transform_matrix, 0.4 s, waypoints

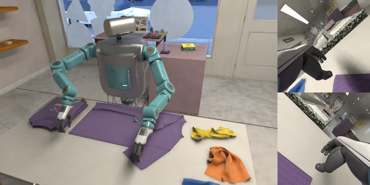R 647 -130 881, 9 0 -100, 100 1 9, 42, tips 15 18 124, 21 75 125, 4 75 125. L 732 356 882, 34 0 -94, -94 0 -34, 42, tips 15 -18 124, 21 -75 125, 4 -75 126. Base. Camera 1389 607 1618, -83 -30 -48, -32 95 -4
right matrix: -0.008 0.996 0.087 0.647 1.000 0.008 0.005 -0.130 0.004 0.087 -0.996 0.881; gripper: 0.042; thumb: 0.015 0.018 0.124; index: 0.021 0.075 0.125; middle: 0.004 0.075 0.125
left matrix: 0.003 -0.942 0.337 0.732 -1.000 -0.004 -0.001 0.356 0.002 -0.337 -0.942 0.882; gripper: 0.042; thumb: 0.015 -0.018 0.124; index: 0.021 -0.075 0.125; middle: 0.004 -0.075 0.126
base: 0.000 0.000 0.000

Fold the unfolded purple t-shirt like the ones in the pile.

right matrix: 0.007 1.000 0.024 0.582 1.000 -0.007 0.000 -0.144 0.000 0.024 -1.000 0.829; thumb: 0.015 0.019 0.124; index: 0.021 0.074 0.125; middle: 0.004 0.074 0.125
left matrix: -0.004 -0.999 0.044 0.707 -1.000 0.004 -0.004 0.364 0.003 -0.044 -0.999 0.828; middle: 0.004 -0.075 0.125
